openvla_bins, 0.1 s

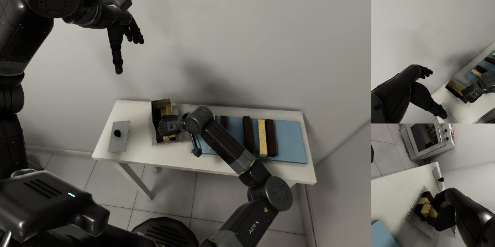R -59 29 818, 0 5 100, -99 13 -1, 21, tips 15 29 124, 24 64 126, 7 65 125, -10 43 56, -22 42 51. L -139 -175 496, 8 56 83, -28 81 -52, 96, tips 15 12 123, 21 -106 124, 4 -106 125, -13 -107 122, -28 -104 102. Base. Camera 742, -8 -56 -83

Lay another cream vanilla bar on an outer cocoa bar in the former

128 128 128 128 128 128 59 128 128 128 128 129 128 128 129 128 128 128 128 128 128 128 128 128 128 128 128 128 255 128 128 128 128 128 128 128 128 128 128 128 128 128 128 128 128 128 128
